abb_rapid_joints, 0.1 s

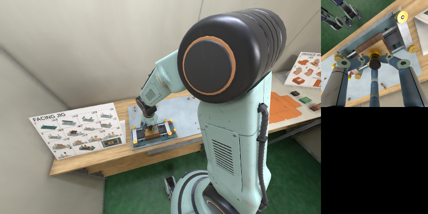R joints -26 20 122 -6 31 3, 360 176 134, 2 0 -100, 88 47 2, 29, tips 0 -22 146, 19 11 146, -20 12 146. Torso joints 290. Base. Camera 44 192 734, 59 -15 -79, -24 -97 0
MoveAbsJ [-25.5,19.6,122.0,-6.5,31.0,2.9], vmax, fine, tool0;
g_MoveTo 29.3;
Set_thumb [0.0,-21.9,145.8];
Set_index [19.5,11.4,146.3];
Set_middle [-20.3,12.0,146.2];
Set_torso [290.2];
Set_base [0.0,0.0,0.0];

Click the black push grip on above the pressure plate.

g_MoveTo 37.7;
Set_thumb [0.0,-25.9,145.8];
Set_index [22.6,13.2,146.5];
Set_middle [-23.4,13.8,146.3];
Set_base [-0.1,0.1,0.0];
